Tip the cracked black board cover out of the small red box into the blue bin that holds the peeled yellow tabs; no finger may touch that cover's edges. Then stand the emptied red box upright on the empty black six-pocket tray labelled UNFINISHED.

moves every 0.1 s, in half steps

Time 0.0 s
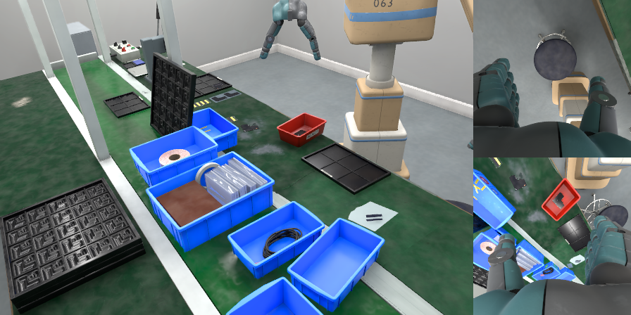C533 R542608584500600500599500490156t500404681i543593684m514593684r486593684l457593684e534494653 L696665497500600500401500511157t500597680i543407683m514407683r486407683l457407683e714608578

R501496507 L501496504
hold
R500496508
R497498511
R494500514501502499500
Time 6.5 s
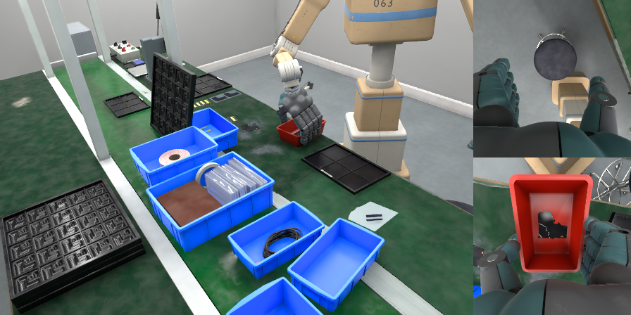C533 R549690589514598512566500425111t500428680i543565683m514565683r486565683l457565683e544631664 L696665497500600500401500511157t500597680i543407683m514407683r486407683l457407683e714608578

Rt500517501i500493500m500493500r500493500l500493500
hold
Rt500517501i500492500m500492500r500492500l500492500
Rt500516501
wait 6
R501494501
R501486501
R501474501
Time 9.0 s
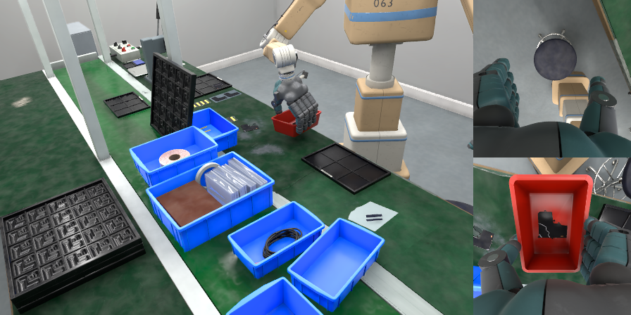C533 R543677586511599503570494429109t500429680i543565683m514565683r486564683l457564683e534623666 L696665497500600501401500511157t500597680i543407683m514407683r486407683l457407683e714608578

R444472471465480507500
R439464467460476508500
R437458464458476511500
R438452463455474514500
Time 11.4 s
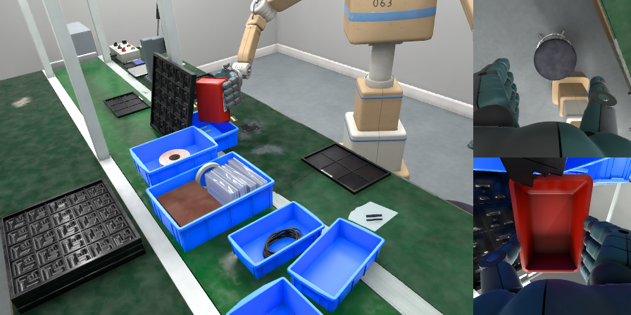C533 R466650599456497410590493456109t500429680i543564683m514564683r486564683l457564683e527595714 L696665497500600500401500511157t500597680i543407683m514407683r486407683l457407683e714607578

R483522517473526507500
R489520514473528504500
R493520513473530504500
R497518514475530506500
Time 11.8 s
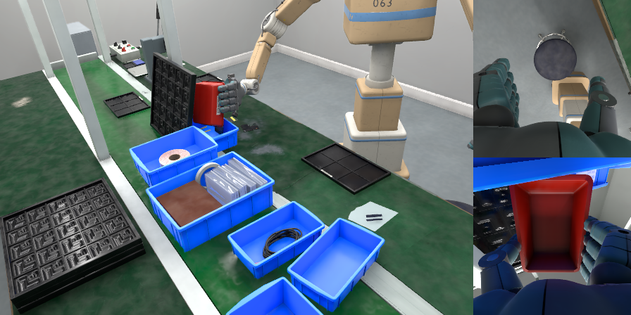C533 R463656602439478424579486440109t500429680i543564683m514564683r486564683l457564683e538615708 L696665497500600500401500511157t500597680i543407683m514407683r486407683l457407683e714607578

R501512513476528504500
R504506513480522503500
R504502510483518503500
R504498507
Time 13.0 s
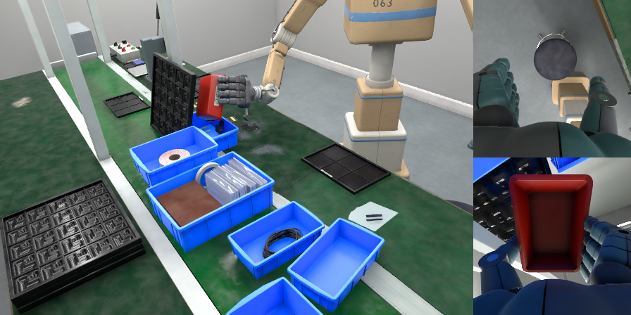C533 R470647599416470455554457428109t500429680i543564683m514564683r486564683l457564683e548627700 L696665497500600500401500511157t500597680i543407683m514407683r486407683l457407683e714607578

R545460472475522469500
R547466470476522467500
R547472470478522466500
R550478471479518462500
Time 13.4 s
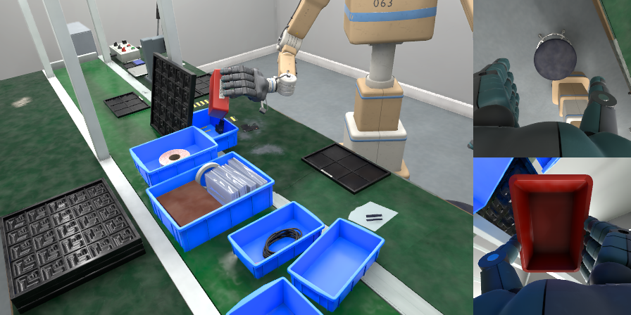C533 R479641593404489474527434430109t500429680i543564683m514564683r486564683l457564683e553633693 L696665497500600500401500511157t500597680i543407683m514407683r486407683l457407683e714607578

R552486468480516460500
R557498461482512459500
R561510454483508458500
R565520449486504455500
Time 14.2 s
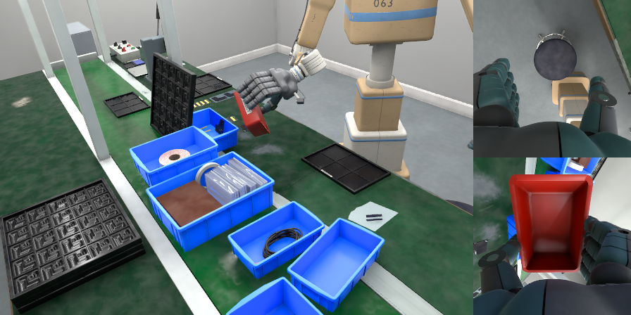C533 R508652570416550480467423446109t500429680i543564683m514564683r486564683l457564683e564641666 L696665497500600500401500511157t500597680i543407683m514407683r486407683l457407683e714608578

R585532441489500455500
R589530442490500453500
R592528442492500452500
R596526444492500452500
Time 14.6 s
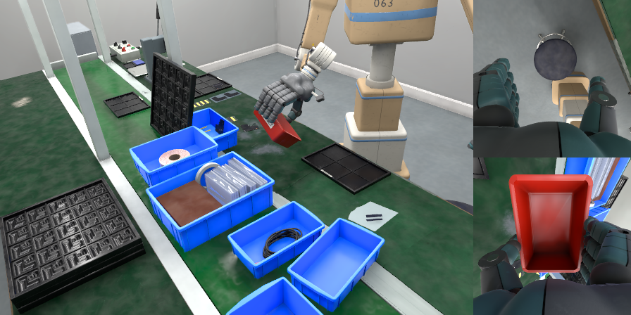C533 R528660557438574476442435451109t500429680i543564683m514564683r486564683l457564683e568642652 L696665497500600500401500511157t500597680i543407683m514407683r486407683l457407683e714608578

R601526448493502450500
R602526452495502452500
R605526455497502452500
R606530459500504452500
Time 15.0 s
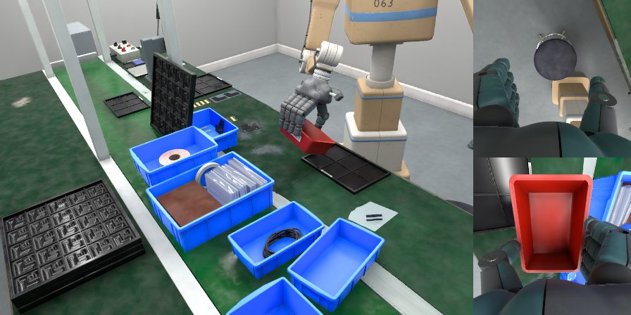C533 R552667546468591474422459453109t500429680i543564683m514564683r486564683l457564683e571640641 L696665497500600500401500511157t500597680i543407683m514407683r486407683l457407683e714608578

R605534467502504453500
R595538476506504458500
R584540485507504462500
R567540490507504468500
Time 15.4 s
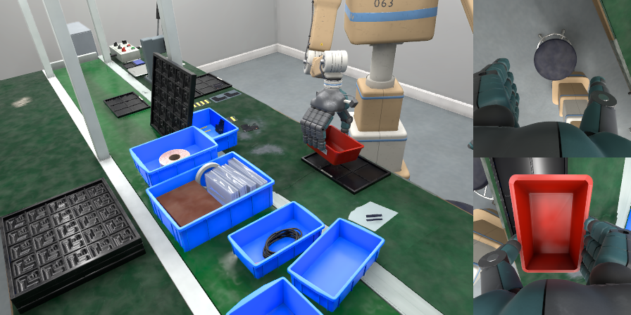C533 R572676541496598480412487454109t500429680i543564683m514564683r486564683l457564683e575638633 L696665497500600500401500511157t500597680i543407683m514407683r486407683l457407683e714608578

R552540496506504475500
R534538500503502483500
R521534504501502490500
R508526506500502494500
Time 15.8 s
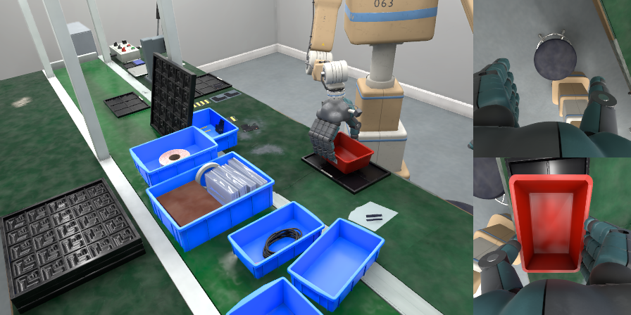C533 R580684540507598483410499455109t500429680i543564683m514564683r486564683l457564683e577638632 L696665497500600500401500511157t500597680i543407683m514407683r486407683l457407683e714608578

R501520504500500497500
R499512501
R499506501
R500500503
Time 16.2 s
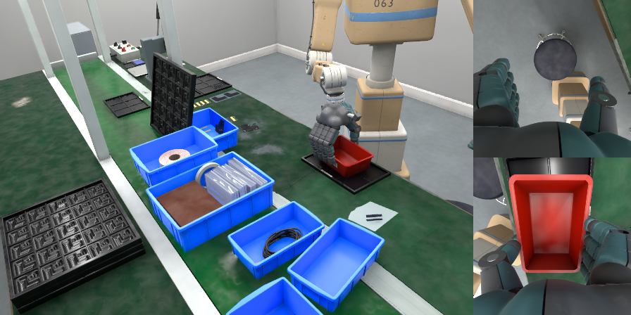C533 R579687540508598483411499455109t500429680i543564683m514564683r486564683l457564683e577638633 L696665497500600500401499511157t500597680i543407683m514407683r486407683l457407683e714608578

hold
R500496503
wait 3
R501498501
R501502501
R500504503
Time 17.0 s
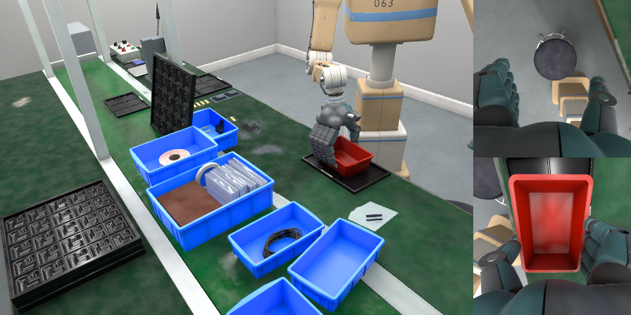C533 R580688540508598483411499455109t500429680i543564683m514564683r486564683l457564683e577639633 L696665497500600500401499511157t500597680i543407683m514407683r486407683l457407683e714608578

R500496503
hold
hold
hold
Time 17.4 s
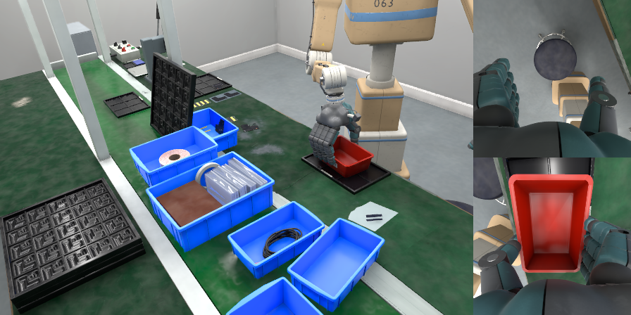C533 R579688540508598483411499455109t500429680i543564683m514564683r486564683l457564683e577639633 L696665497500600500401499511157t500597680i543407683m514407683r486407683l457407683e714608578

hold
hold
Rt500511501i500495500m500495500r500495500l500495500
Rt500503500i500498500m500498500r500498500l500499500
Rt500499500i500501500m500501500r500501500l500501500
Rt500499500i500501500m500501500r500501500l500501500
Rt500498500i500502500m500502500r500502500l500502500
Rt500498500i500503500m500503500r500503500l500503500
Rt500497500i500503500m500503500
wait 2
Rt500501500i500502500m500502500r500502500l500502500
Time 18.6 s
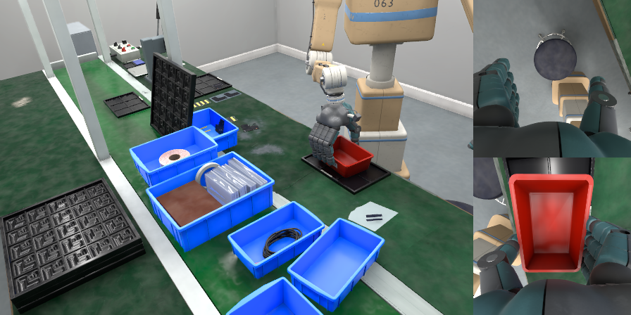C533 R579688540507598483411499455118t500425680i543569683m514569683r486569683l457569683e577639633 L696665497500600500401499511157t500597680i543407683m514407683r486407683l457407683e714608578

R500494503t500499500i500504500m500504500r500504500l500504500
R500484503t500494500i500509500m500509500r500509500l500509500
R500470506t500488500i500511500m500511500r500511500l500511500
R497448511t500484501i500512501m500512501r500512501l500512501
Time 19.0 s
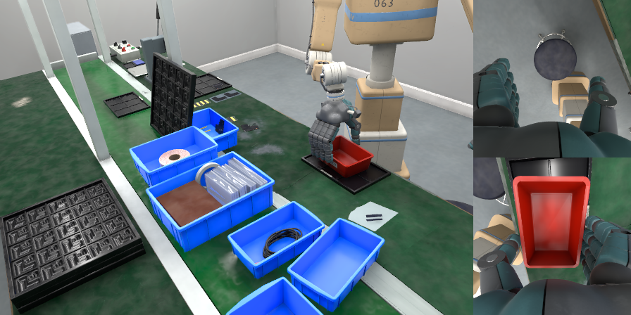C533 R579683541507598483411499455133t500419680i543578683m514578683r486578683l457578683e576638633 L696665497500600501401499511157t500597680i543407683m514407683r486407683l457407683e714608578

R493430518t500489501i500514500m500514500r500514500l500514500
R489416528t500494501
R486412537t500495500
R486424534
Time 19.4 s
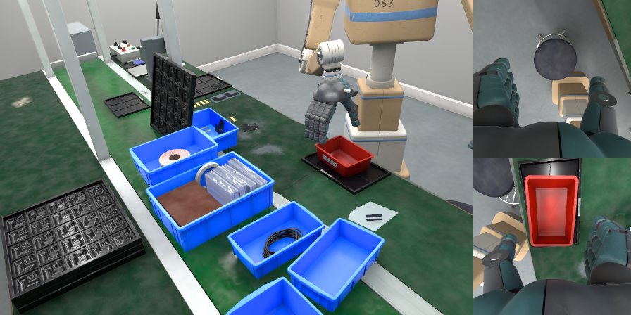C533 R577666547507598482410498455155t500409681i543590683m514590683r486590683l457590683e570637633 L696665497500600501401499511157t500597680i543407683m514407683r486407683l457407683e714608578

R489442528
R493468516
hold
R501498501
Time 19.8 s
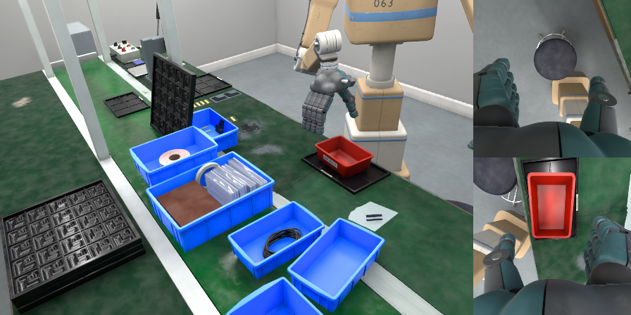C533 R575661549507598483411499455156t500407680i543590683m514590683r486590683l457590683e565635633 L696665497500600501401500511157t500597680i543407683m514407683r486407683l457407683e714608578

L501496504
hold
hold
hold
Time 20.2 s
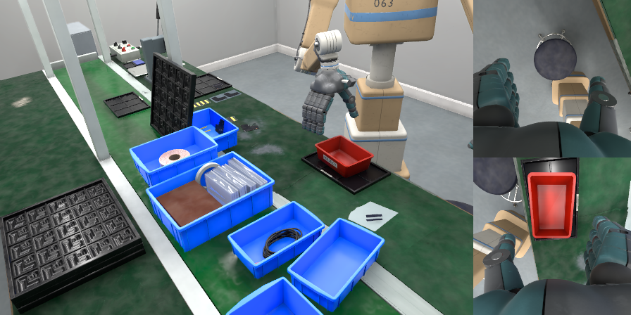C533 R575661549507598483411499455156t500406680i543590683m514590683r486590683l457590683e565635633 L696665497500600500401500511157t500597680i543407683m514407683r486407683l457407683e714608578

hold
hold
hold
hold
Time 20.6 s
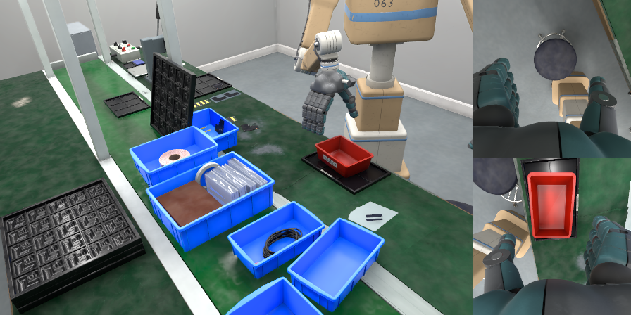C533 R575661549508598483411499455156t500406680i543590683m514590683r486590683l457590683e565635633 L696665497500600500401500511157t500597680i543407683m514407683r486407683l457407683e714608578

done
